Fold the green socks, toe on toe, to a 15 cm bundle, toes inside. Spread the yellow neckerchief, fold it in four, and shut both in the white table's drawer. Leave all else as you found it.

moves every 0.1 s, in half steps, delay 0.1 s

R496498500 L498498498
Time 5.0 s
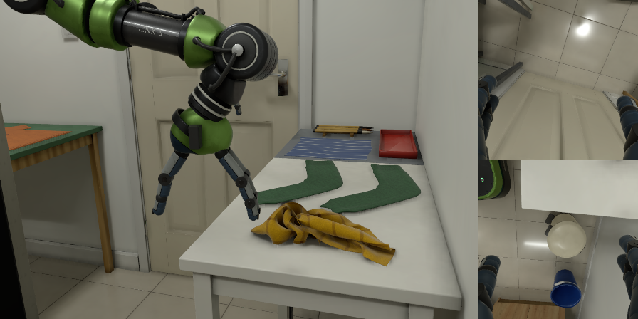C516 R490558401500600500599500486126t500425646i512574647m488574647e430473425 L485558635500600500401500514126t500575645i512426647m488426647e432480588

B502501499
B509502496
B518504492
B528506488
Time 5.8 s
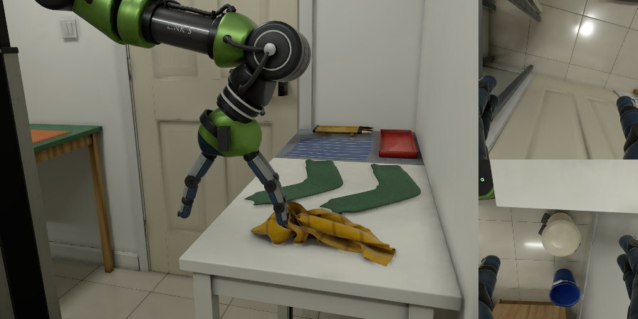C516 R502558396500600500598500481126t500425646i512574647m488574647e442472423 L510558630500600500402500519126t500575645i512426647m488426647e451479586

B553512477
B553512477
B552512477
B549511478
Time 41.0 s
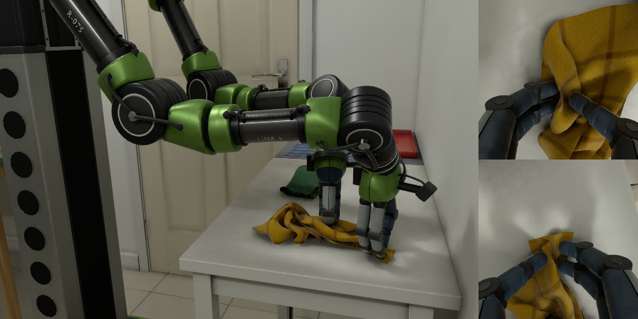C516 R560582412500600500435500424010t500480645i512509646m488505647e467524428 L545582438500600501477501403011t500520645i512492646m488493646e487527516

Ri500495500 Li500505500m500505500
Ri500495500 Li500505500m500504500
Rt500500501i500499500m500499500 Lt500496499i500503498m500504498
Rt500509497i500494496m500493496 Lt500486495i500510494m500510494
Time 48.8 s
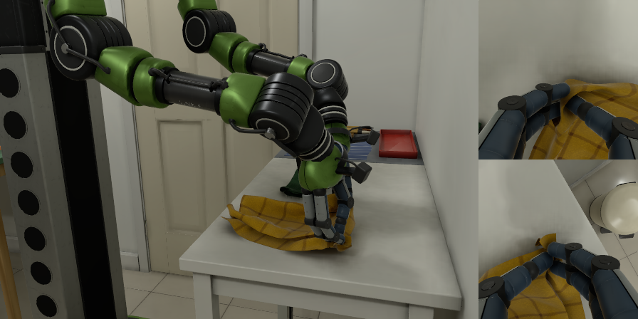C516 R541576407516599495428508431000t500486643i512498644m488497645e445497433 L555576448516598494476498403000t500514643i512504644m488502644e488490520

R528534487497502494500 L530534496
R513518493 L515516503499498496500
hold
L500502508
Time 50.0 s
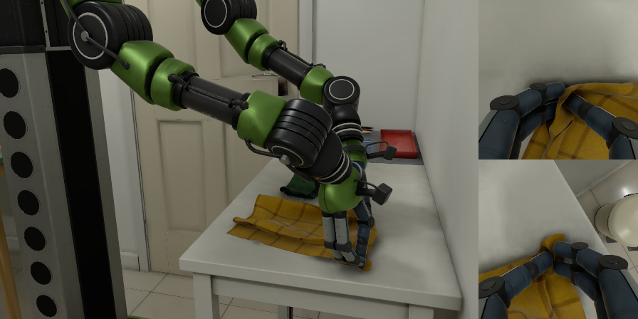C516 R548582404520598493428510431004t500484643i512508645m488504644e453494429 L563582446520598493476498403003t500516643i512494645m488497643e499481513

R491502496t500495501i500508501m500525502 L499502515t500505501i500489501m500476503
R491502496t500499500i500502500m500522502 L499504515m500479502
R491504496m500518502 L499504515m500483502
R491506496m500514503 L499506515t500499500m500486503
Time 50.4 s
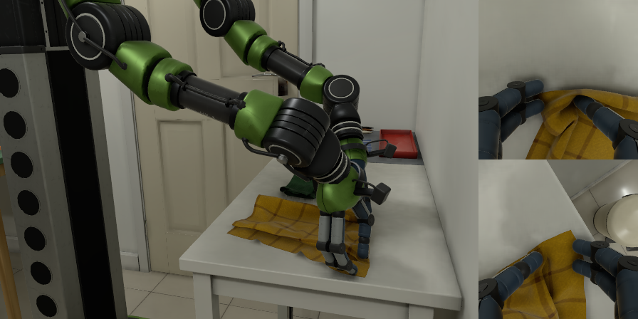C516 R547582403520598493428510431033t500474646i512524647m488524644e452494429 L563582448520598493477498403033t500526646i512476647m488476645e498482515

R489498496t500503499i500498499m500504502 L499498515t500496499i500503499m500497502
R484472499t500508498i500494499m500496501 L495472515t500493498i500505499m500503502
R471448510500498502500t500512497i500491498m500492500 L482446522500502502500t500490497i500508498m500507500
R442438538501492506500t500511497i500491498m500490499 L449438532503508506500m500508499
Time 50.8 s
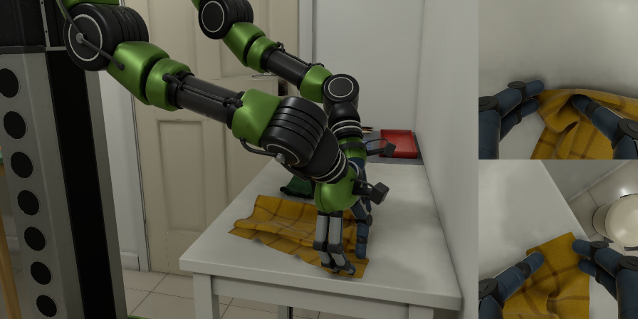C516 R546581402519598493428509431031t500477645i512522646m488529646e451495429 L563581449520598493477498403031t500523645i512478646m488472646e497484517

R409448568502488512500t500494502i500504501m500498501 L411446546506514511500t500505502i500496501m500502501
R382462594503484518500 L382462555507518515500t500508502m500499501
R374470606504484520500i500508502 L370470557509520517500
R370474608504482520500 L369474558509520517500
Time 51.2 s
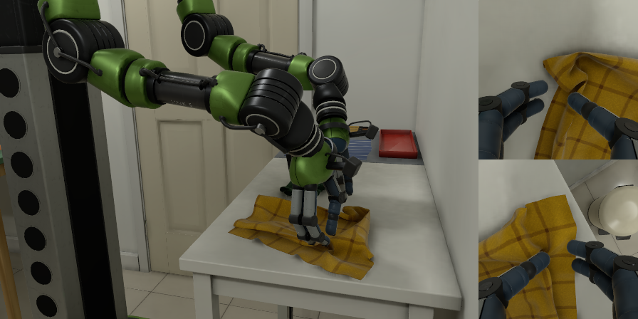C516 R534572410515599495432507427025t500479645i512520646m488522646e437500437 L552572455515599494471499404026t500521645i512479646m488477646e483494527

R370476608504482520500 L368476556509520517500i500499500
R370476606504482520500 L368476556509520517500t500501500
R379476601503484518500 L376478552509518517500
R414484571503488514500 L411484537507514513500
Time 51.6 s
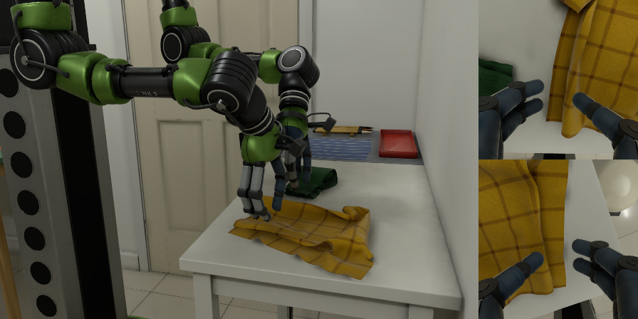C516 R513568428505600497439501421031t500475646i512523647m488523646e419502446 L531568465506600498460500408031t500525645i512476647m488476646e469500537

hold
R486498513
L498500500
hold
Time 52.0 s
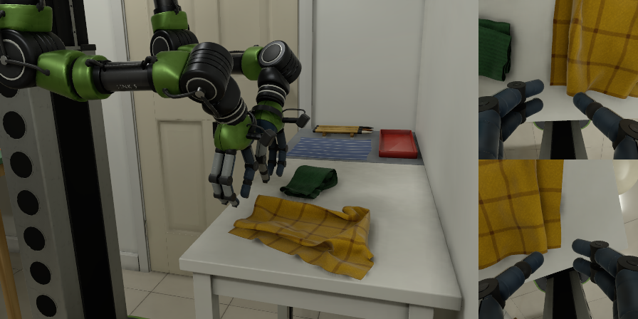C516 R501566436499600498443498418031t500475646i512524647m488523646e410502448 L519566469501600500455501411032t500525645i512476647m488476646e463501542

hold
R492506500498500500500 L496506509502488500500
R487516494496498503500 L496516519506468499500
R482528489493498505500 L495528529510450498500
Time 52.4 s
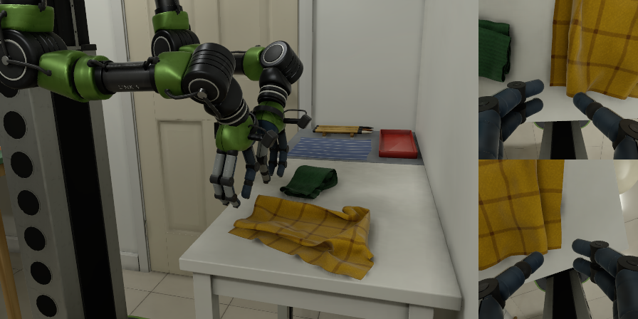C516 R502566436499600499443498418031t500475646i512524647m488523646e410502448 L520566469500600501456501410032t500525645i512476647m488476646e463501542

R481532487491498506500 L496532533511440496500
R481534487491498506500 L496534533513436495500
R483534487491496506500 L496534531513436495500
R486536490 L497536525509448496500
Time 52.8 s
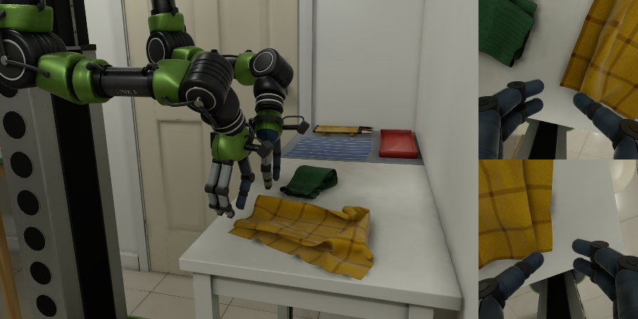C516 R499571434496600494444493417031t500475646i512524647m488523646e410502449 L519571474500600507485507401032t500525645i512476647m488476646e458502546

R489540496494498503500 L495540515506468499500
R494542501 L497542505
R498544502 L497544496
R498536500 L497536496
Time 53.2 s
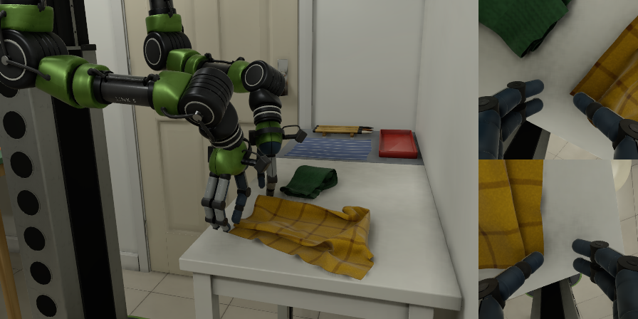C516 R497578433494599491445489417031t500475646i512524647m488523646e410502448 L519578477499599512508512401032t500525645i512476647m488476646e457502547

R495522497 L498522500
R489508484 L500508510
R478506470t500499500 L501506518
R471506457 L503504524t500501501
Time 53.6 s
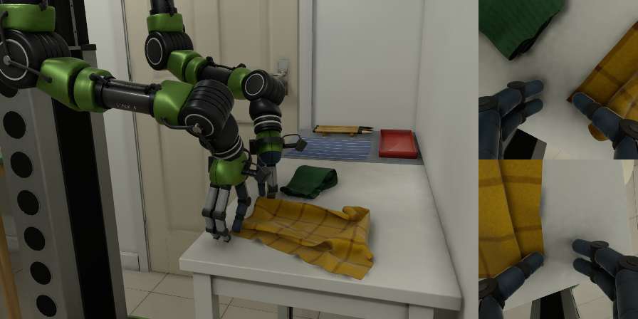C516 R497582432494599491445489417031t500475646i512524647m488523646e411502448 L519582477499599511508511401031t500524645i512476647m488476646e458502546

R468504449 L503504526
R466504448 L503504528
R466504448 L503506528
R472492461 L502494522
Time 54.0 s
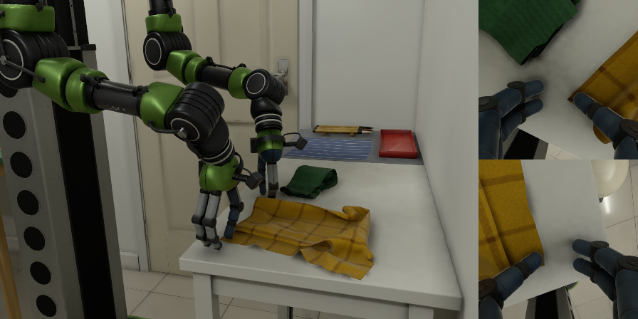C516 R493582425495600492445490417032t500474645i512524647m488523646e410502449 L520582480499599511508511401032t500526645i512476647m488476646e456502547

R484474479 L498474511
R501458504502498500500 L498460490498516500500
R517450527506492497500 L498450468492542500500
R529452543511488494500 L497454452486566501500
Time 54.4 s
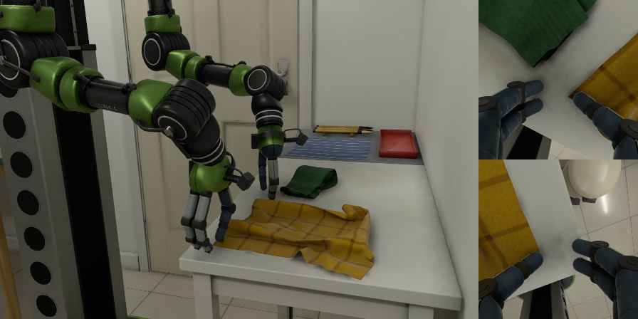C516 R490579420494599492445490417032t500475645i512524647m488523646e409502450 L520579482499599511507511401032t500526646i512476647m488476646e455502549

R534456550513486491500 L495456444482578503500
R531466543511488494500 L497466452484566503500
L498478470
R507490513 L499490486494518501500
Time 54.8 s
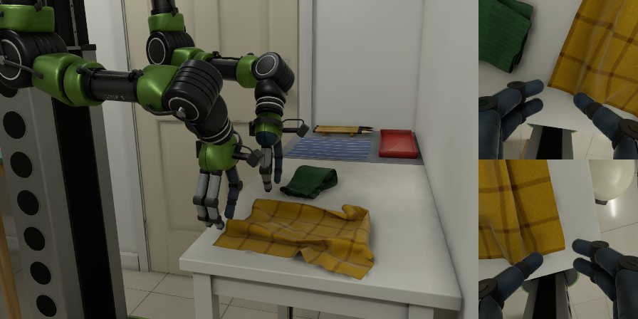C516 R495572428498600497451497413032t500475645i512524647m488523646e410502450 L520572474501600503469503405032t500526646i512476647m488476646e460502545

R499496504
R496498503502500498500 L498498500
hold
hold
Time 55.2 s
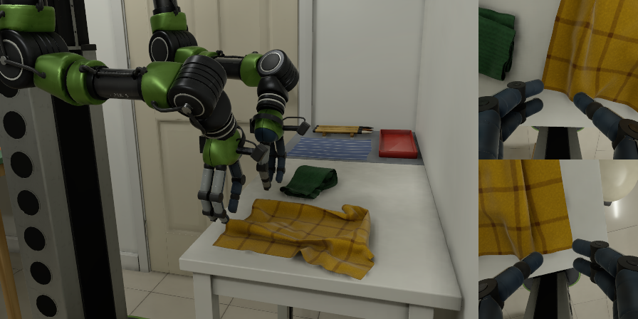C516 R496570429499600498452498412032t500475645i512524647m488523646e410502449 L520571472501600500462501408032t500526646i512476647m488476646e461502544

R500500500500500500500
R500506502500498500500t500501500i500499500 L500506500t500499500i500501500
R503530506500486500500t500504499i500496499m500497499 L501532494500508500500t500495498i500503499m500503499
R504556511500476500500t500501500i500499500m500500501 L500558490500514500500t500499500i500501500m500501500
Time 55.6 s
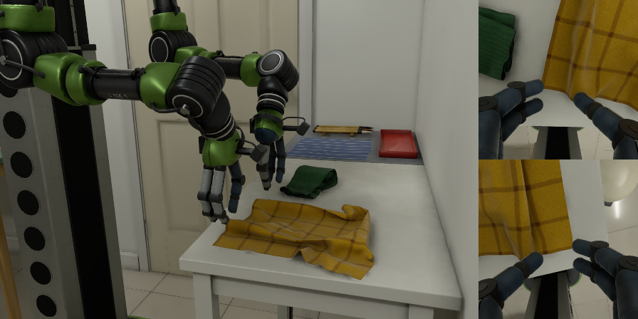C516 R496571429500600499453499412032t500475645i512524647m488523646e410502449 L520571472501600500462501408032t500525646i512476647m488476646e461502544

R504570509500476500500t500505499i500496499m500496499 L500570490t500495498i500503499m500503499
R503562506t500500501i500500501m500501500 L499562496500508500500t500493498i500506499m500505499
R500540502i500501500m500499500 L498540498t500501500i500500501m500499500
Rm500501501 Lt500503502i500499501m500499501
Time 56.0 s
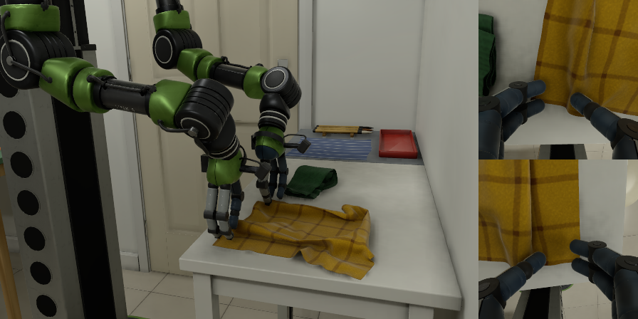C516 R497581430499600499463499407025t500478645i512521646m488521646e414502448 L520581470501600501456501410024t500520644i512479646m488479646e465501540

Rt500499500i500501500 Lt500504502
Lt500503501i500497501
R498504500 Lt500503501
Rt500499500i500499500m500499500 Lt500502501i500499501
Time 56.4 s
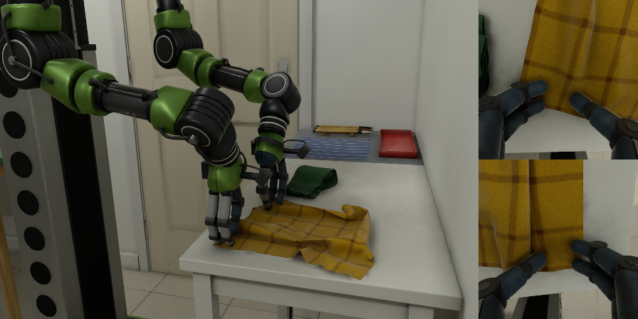C516 R497582430500600499464499407027t500478645i512522646m488522647e415502447 L520582470501600500456501410024t500521645i512480646m488479646e465501540

R498504502t500504500i500495500m500495500 Lt500497501i500504501m500504501
R499504504 L496504501i500504500
R499504506i500495500m500495500 L496506499t500496500i500505500m500505500
R499504506t500504500i500495500m500495500 L495506497t500495500i500506500m500506500
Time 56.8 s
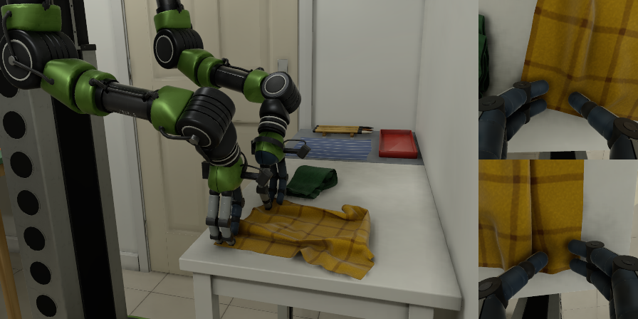C516 R497582431500600499464499407021t500481645i512518647m488519647e415502447 L520582470501600500455500410020t500519646i512482647m488481647e465501540

R499504506t500504500i500495500m500495500 L495506497t500495500i500505500m500506500
R499504506i500495500m500495500 L495506497i500505500
R499504506t500504500i500495500m500495500 L495506497t500495500i500505500m500505500
R500504508i500495500m500495500 L495506497t500495500i500505500m500505500
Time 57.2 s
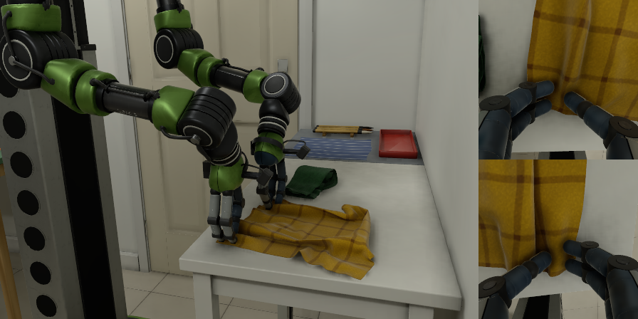C516 R498582431500600499464499407012t500484645i512513646m488514646e415502447 L519582469501600500456500410010t500514645i512487647m488487647e465501540

Rt500504500i500495500m500496500 L495506497i500505500m500505500
R500504508i500495500m500495500 L495506497t500496500i500505500m500505500
R500504508t500504500i500495500m500495500 L493506497t500496500i500505500m500505500
R500504508i500495500 L493506497t500496500i500505500m500505500
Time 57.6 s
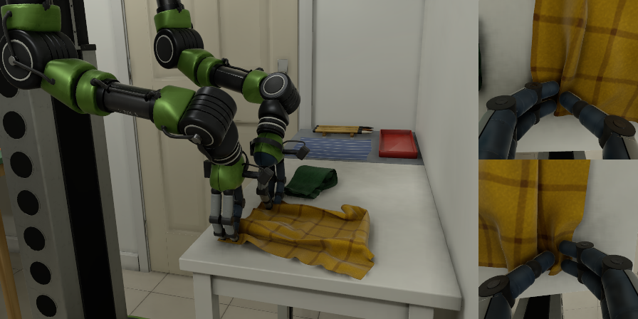C516 R498582432500600499464499407004t500488645i512509646m488509646e415502447 L519582468501600500455500410000t500509645i512493647m488492646e466501539

R500504508t500504501i500495500m500495500 Lt500496500i500505500m500505500
Ri500495500m500495500 L495506497t500496500i500505500m500505500
R499504506t500504500i500495500m500495500 Lt500499500i500501500m500506500
Rt500505500i500499500m500494500 Lt500494497i500506497m500506497
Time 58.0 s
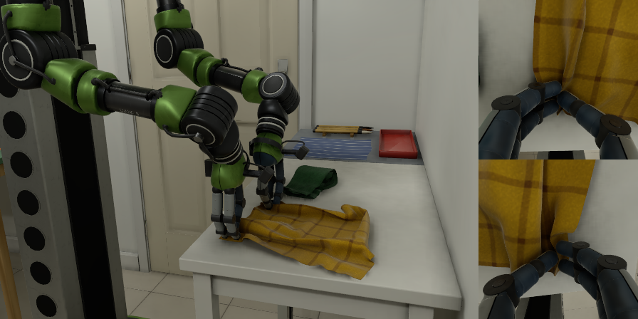C516 R498582433500600499464499407000t500491646i512506647m488506647e415502447 L519582467501600500456501410000t500507646i512495648m488495647e465501539

Rt500503499i500497499m500497499 Lt500484491i500514493m500513493
Rt500513494i500489495m500490495 Lt500476486i500521489m500519489
Rt500522488i500481491m500482491 L496506501t500475485i500521489m500520489
Rt500527484i500477488m500478488
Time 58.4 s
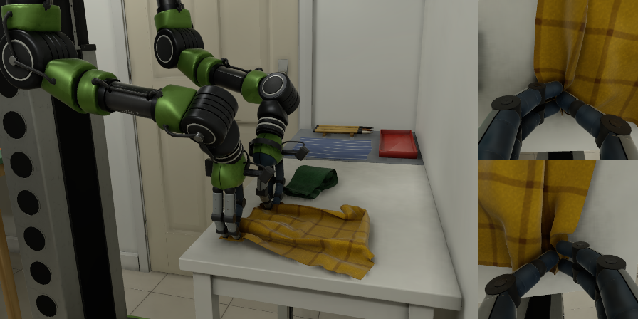C516 R499582433500600499464499407000t500492646i512506647m488505647e415502447 L519582467501600500456501410000t500506645i512496646m488496646e466501539

hold
Rt500525485
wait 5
R504464499 L504466499
R515424493 L514426497
